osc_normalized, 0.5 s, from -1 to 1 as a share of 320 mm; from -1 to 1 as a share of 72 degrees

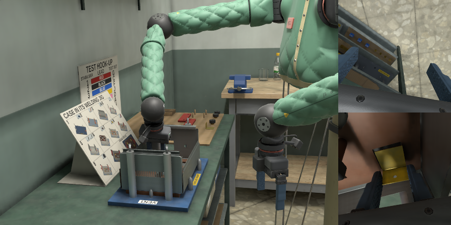R 690 -37 71, -8 -36 -93, 91 -40 8, 39. L 453 457 101, 0 0 -100, 0 100 0, 110. Base. Camera 871 1358 583, -16 -96 -24, -98 18 -4

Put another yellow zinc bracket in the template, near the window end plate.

[0.000, 0.001, -0.022, 0.041, 0.018, -0.007, 0.47, 0.000, 0.001, 0.000, 0.000, 0.000, 0.000, -1.00, 0.000, 0.000, 0.000]
